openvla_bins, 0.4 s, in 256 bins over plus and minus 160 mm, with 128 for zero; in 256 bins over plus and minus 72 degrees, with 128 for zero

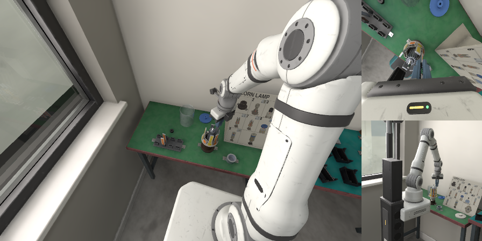R 185 17 731, 0 60 80, 83 -44 33, 4. Base. Camera 1547, 0 -60 -80

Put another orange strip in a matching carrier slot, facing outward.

129 131 133 128 128 128 0 128 128 128
